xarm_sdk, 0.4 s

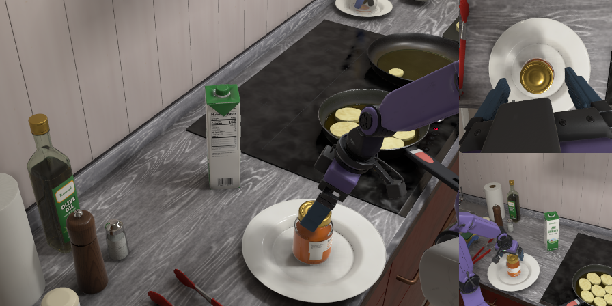R 347 65 1041, 36 7 -93, 18 -98 0, 94. Camera 12 833 1783, 45 -66 -60, -83 -56 -1
arm.set_servo_cartesian([347.3, 65.3, 1041.2, -179.8, -21.8, 10.5])
arm.set_gripper_position(850)

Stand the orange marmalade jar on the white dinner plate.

arm.set_servo_cartesian([336.2, 62.8, 1107.7, -179.8, -21.7, 10.4])
